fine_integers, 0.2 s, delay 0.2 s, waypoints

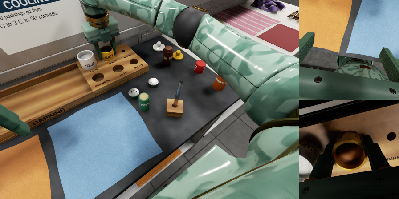R 680 -165 53, 9 1 -100, 1 -100 -1, 49. L 389 138 181, 0 0 -100, 0 -100 0, 110. Base. Head -34 54. Camera 199 -41 384, 48 -33 -81, -57 -82 0
67952,-16502,5315,-31318,-135,-1375,4942,38859,13819,18102,31414,10,1,11000,0,0,0,-6011,9487

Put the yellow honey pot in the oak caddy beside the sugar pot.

67936,-16519,5210,-31331,-126,-1429,5937,38837,13827,18089,31415,10,10,11000,19,-65,1,-5958,9415
